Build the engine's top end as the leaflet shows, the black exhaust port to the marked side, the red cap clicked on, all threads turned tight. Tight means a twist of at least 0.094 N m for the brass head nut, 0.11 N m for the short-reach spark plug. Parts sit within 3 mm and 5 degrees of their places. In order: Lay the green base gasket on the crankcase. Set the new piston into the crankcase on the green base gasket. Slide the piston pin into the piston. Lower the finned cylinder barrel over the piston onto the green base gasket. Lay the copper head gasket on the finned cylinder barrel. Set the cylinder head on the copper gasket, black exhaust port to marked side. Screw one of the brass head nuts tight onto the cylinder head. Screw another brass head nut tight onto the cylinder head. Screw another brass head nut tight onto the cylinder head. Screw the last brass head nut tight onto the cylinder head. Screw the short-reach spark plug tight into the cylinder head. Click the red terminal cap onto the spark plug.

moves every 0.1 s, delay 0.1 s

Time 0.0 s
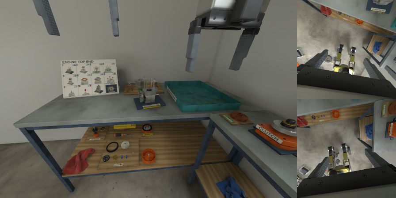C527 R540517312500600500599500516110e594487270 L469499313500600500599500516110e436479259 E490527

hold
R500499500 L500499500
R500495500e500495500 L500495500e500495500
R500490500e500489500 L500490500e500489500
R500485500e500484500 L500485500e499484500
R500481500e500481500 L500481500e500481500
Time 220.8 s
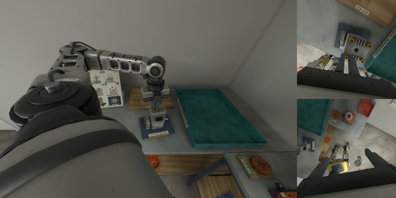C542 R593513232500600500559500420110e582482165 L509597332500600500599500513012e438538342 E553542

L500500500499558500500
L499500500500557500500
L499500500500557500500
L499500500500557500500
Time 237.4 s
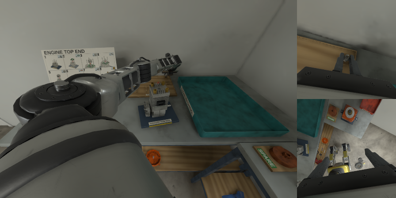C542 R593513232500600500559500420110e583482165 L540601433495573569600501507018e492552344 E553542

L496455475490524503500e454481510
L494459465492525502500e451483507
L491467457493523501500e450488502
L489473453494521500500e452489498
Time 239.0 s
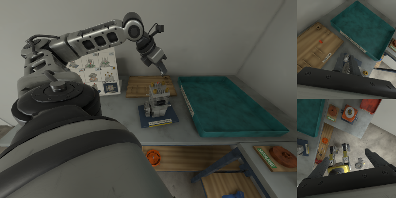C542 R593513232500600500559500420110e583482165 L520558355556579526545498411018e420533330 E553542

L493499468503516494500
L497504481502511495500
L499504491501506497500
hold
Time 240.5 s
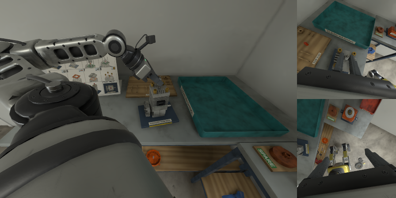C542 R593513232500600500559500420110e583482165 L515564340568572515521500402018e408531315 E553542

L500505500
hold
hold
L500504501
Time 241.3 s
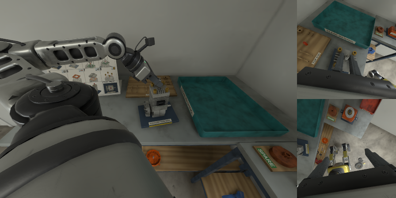C542 R593514232500600500559500420110e583482165 L515565340569571514521499402018e407531315 E553542

hold
L500502498
L501502498
L502502499
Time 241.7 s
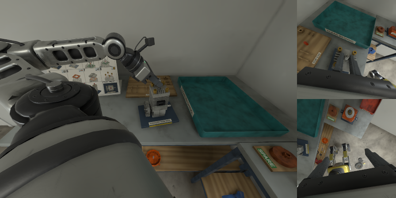C542 R593514232500600500559500420110e583482165 L515565339568571515522500402018e407531315 E553542

L503502500
L502502501
L501502502
L499500501
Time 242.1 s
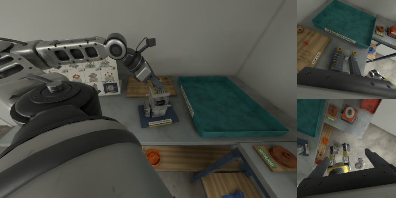C542 R593514232500600500559500420110e583482165 L516565339568572515521500402018e408531316 E553542

L499500500
L499501500
L499502500
hold
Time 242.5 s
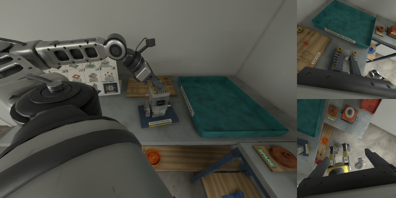C542 R593514232500600500559500420110e583482165 L516566339568571515521500402018e408531315 E553542

hold
L499501500
hold
L499502500
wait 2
L499502500500511501500
L499502499500522501500
L499502499500526501500
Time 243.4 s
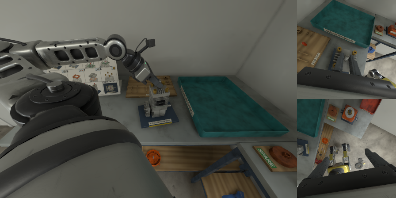C542 R593514232500600500559500420110e583482165 L515566339570571507510500400018e408532316 E553542

L499502498501527501500
L499502498501527500500
L499502498500526500500
L499502498500526501500
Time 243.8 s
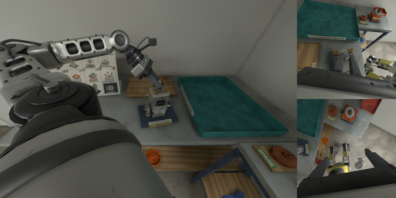C542 R593514232500600500559500420110e583482165 L515566339567571479470500405018e413534323 E553542

L499502498500525501500
L499502498500516500500
hold
hold
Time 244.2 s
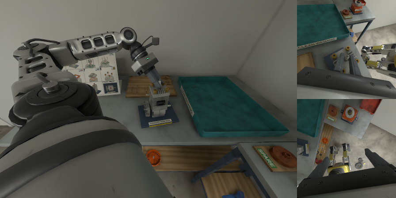C542 R593514232500600500559500420110e583482165 L515566338559571462445500416018e418535328 E553542

hold
L500502499500501501510
hold
L500501499500500500500
hold
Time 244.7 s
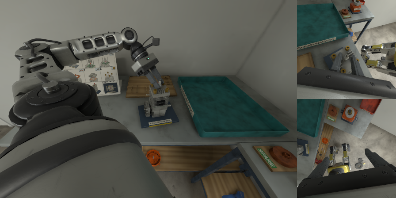C542 R593514232500600500559500420110e583482165 L515566338558572461444500417028e419535329 E553542

L500500499501500501500
L500500499503500505500
L500500499506500510500
L500500500508499512500
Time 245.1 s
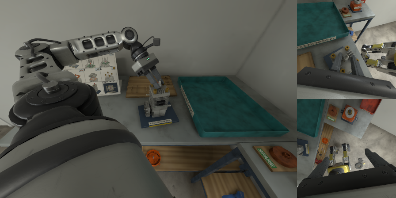C542 R593513232500600500559500420110e583482165 L515566338554576464444500417028e420535330 E553542

L500501501508497512500
L500501501507495512500
L500501501507493512500
L500501501507490513500
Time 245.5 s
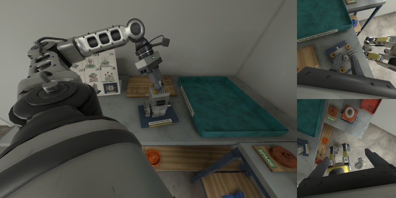C542 R593514232500600500559500420110e583482165 L515567338540588476449500414028e426535335 E553542

L499501501506486513500
L498501501505481513500
L498501501504476514500
L498502501502471515500
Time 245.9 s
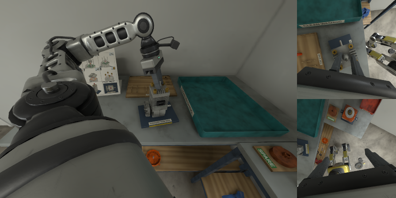C542 R593514232500600500559500420110e583482165 L515567338528596490468500405028e431535338 E553542

L498501501501465514500
Re500500501 L498501501499458514500e525497512
L499501500496452513500
L500501500497451508500
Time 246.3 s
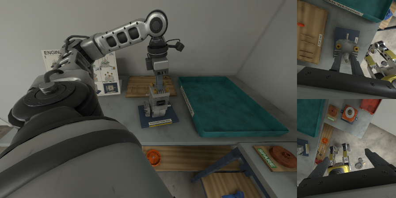C542 R593513232500600500559500420110e583482165 L514567339507600501520500402028e441535344 E553542

L499501499499452503500
L499500500500453500500
L500500500500453500500
L500500500500453500500
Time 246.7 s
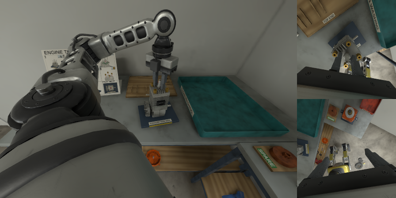C542 R593513232500600500559500420110e583482165 L514568339500600500580500441028e445535345 E553542

L500500500500453500500
L500500500500453499500e498496498
L500500500500453499500
L500500500500453500500
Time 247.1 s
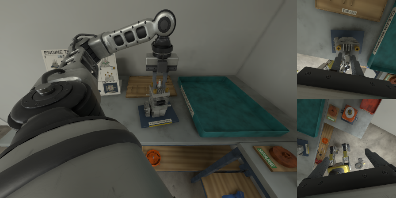C542 R593513232500600500559500420110e583482165 L514568339500600500600500508028e445534345 E553542

L500501500499454500500
L500500500500456500500
L500500500500462500480
L500500499500477500500
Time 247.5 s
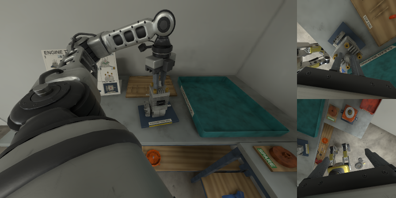C542 R593513232500600500559500420110e583482165 L514568339500600500571500570028e445534345 E553542

L498500498
hold
L498500498500505501500
L498500498500525501500
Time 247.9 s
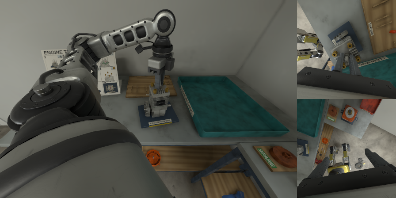C542 R593513232500600500559500420110e583482165 L514567339501600500555499584018e445534345 E553542

L498500498499546501500
L498500498499555501500
L498500498500557501500
L498500498500558501500e499498499
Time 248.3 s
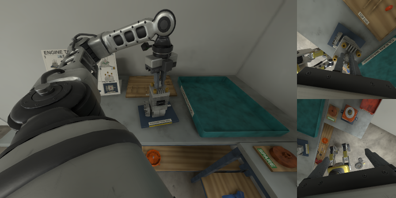C542 R593513232500600500559500420110e582482165 L514568339501600500595499532018e445535345 E553542

L498500498499558501500
L498500498499558501500
L497500498500558501500
L497500498500558501500
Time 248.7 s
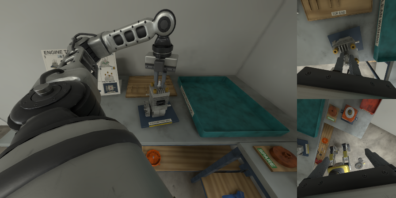C542 R593513232500600500559500420110e582482165 L514567339501600500591499459018e445534345 E553542

L497500498500558501500
L497500498500558501500
L497500498500558501500e499498499
L497500499500558501500
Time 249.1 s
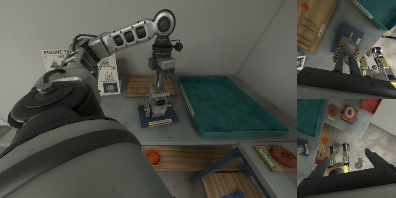C542 R593513232500600500559500420110e582482165 L514567339501600500528500404018e445535345 E553542

L497500499500558501500
L497500499501558501500
L497500499501558501500
L497500499500557501500
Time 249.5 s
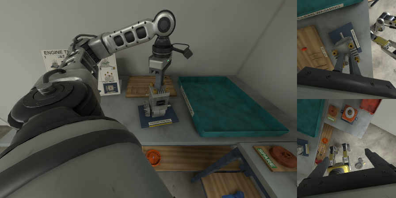C542 R593514232500600500559500420110e582482165 L514568339501600500437500423018e445535345 E553542

L497500499500557501500
L497500499500558501500
L497500499500558501500e498498498
L497500499501558500500
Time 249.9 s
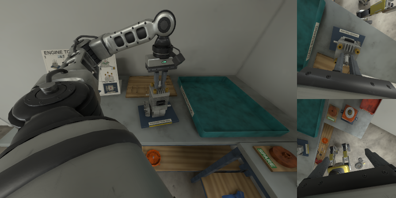C542 R593514232500600500559500420110e582482165 L514568339500600500401500486018e446536345 E553542

L498500499500558500500
L498500499500558501500
L498500499500558501500
L498500499500558501500
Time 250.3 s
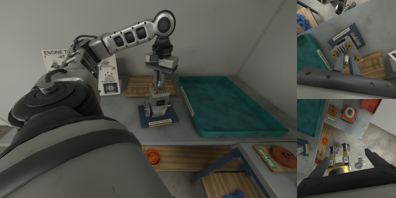C542 R593514232500600500559500420110e583482165 L514568339501600500425500566018e446536345 E553542

L498500499500554501500
L498500499500534500500
hold
L498500499500503501500
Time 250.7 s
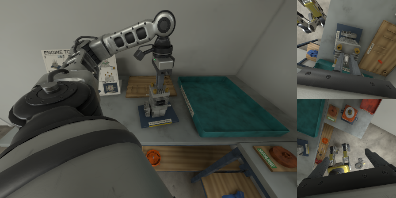C542 R593514232500600500559500420110e583482165 L514568339501600500486500599018e446537345 E553542

hold
hold
L498500499500501501510
hold
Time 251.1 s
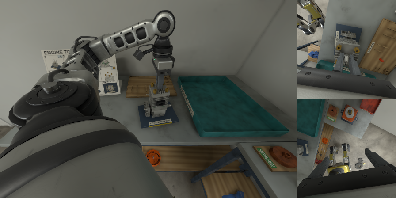C542 R593514232500600500559500420110e583482165 L514568339501600500487500599020e446537345 E553542

hold
hold
L501500500500497500500
L500500500500477500500
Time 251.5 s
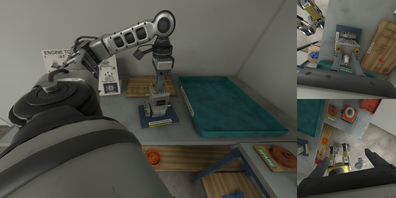C542 R593514232500600500559500420110e583482165 L514568339500600500487500599027e446537345 E553542

Re500500500 L500499500500457500500e499496499
L500499500500448500500
L500499500500446500500
L500500500500446500500
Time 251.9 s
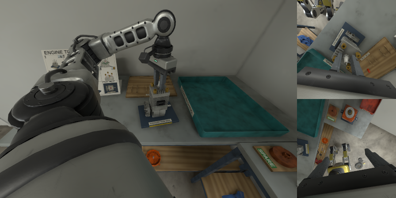C542 R593514232500600500559500420110e583482165 L514568339500600500431500572027e446536345 E553542

L500500500500446500500
L500500500500446500500
L500500500500446500500
L500500500500446500500
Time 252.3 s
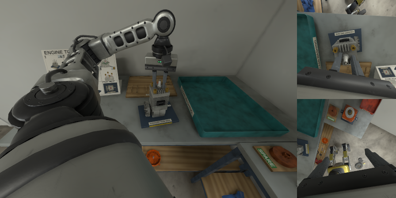C542 R593513232500600500559500420110e583482165 L514568339500600500400500509027e445536345 E553542

L500500500500446500500e500497499
L500500500500446501500
L500500500500446501500
L500501500500446500500
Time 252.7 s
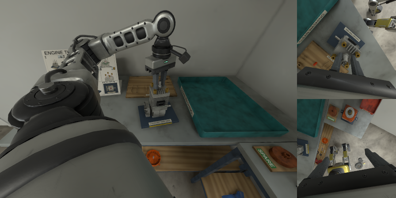C542 R593514232500600500559500420110e583483165 L514568339500600500433500425027e446536345 E553542

L500500500500446500500
L500500500500446500500
L500500500500446500500
Re500501500 L500500500500446500500e498496499
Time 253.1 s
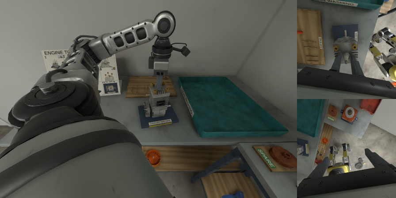C542 R593514232500600500559500420110e583483165 L514568339500600500509500400027e445536345 E553542

L500500500500446500500
L500499500500446500500
L500500500500446500500
L500500500500446500500
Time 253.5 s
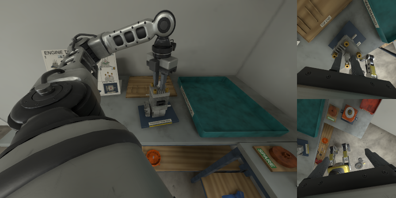C542 R593514232500600500559500420110e583483165 L514568339500600500573500431027e445535345 E553542

L500500500500446500500
L500500500500446500500
L500500500500448500500
L500500500500453500500
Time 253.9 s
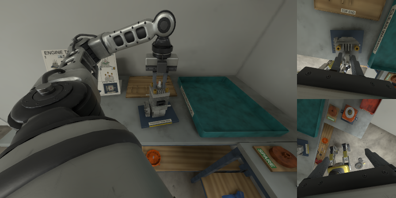C542 R593514232500600500559500420110e583483165 L514568339500600500600500507027e445535345 E553542

L500500500500460500480
L500500500500476500500
hold
hold
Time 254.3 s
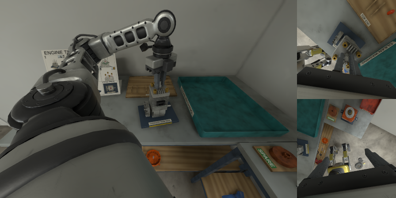C542 R593514232500600500559500420110e583482165 L514568339500600500580500560018e445535345 E553542

L498500499500505501500e498497499
L498500499500525501500
L498500499500546500500
L498500499500556501500
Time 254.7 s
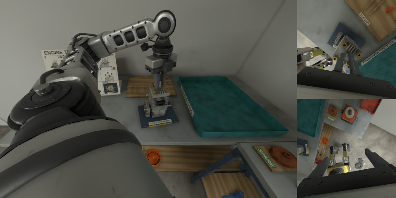C542 R593514232500600500559500420110e583482165 L514568339501600500592499539018e445534345 E553542

L498500499500559501500
L498500499500559501500
L498500499500559501500
L498500499500559501500e499499499
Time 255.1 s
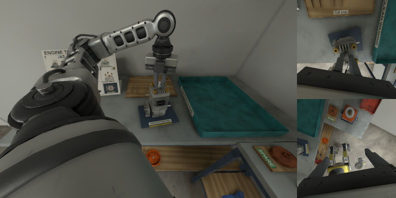C542 R593514232500600500559500420110e583482165 L514568339501600500594500465018e445535345 E553542

L498500499500559501500
L498500499500558501500
L498500499500558501500
L498500499500559501500
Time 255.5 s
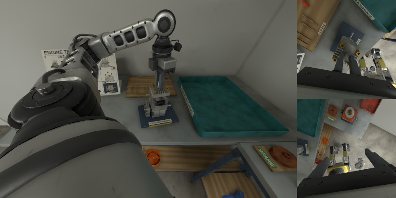C542 R593514232500600500559500420110e583482165 L514568339501600500533500406018e445535345 E553542

L498500499500559501500
L498500499500559501500e499498499
L498500499500559500500
L498500499500559500500
